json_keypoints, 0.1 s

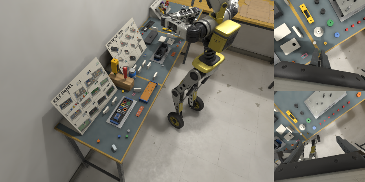R 399 -301 1131, 0 0 -100, 0 -100 0, 110. L 345 -140 964, 32 -12 -94, -36 -93 0, 9. Base. Camera -512 1226 1960, 46 -42 -78, -66 -76 2
{"right": {"points": [399.1, -301.2, 1251.0, 399.2, -236.0, 1131.1, 399.1, -366.0, 1130.9]}, "left": {"points": [306.5, -125.5, 1077.1, 339.5, -153.5, 964.2, 349.9, -126.1, 964.3]}, "base": [0.0, 0.0, 0.000]}

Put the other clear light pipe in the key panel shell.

{"right": {"points": [400.5, -299.5, 1251.0, 400.5, -234.5, 1131.1, 400.4, -364.5, 1131.0]}, "left": {"points": [307.2, -124.7, 1077.1, 340.7, -151.4, 964.2, 350.1, -126.7, 964.2]}, "base": [0.0, 0.0, 0.065]}
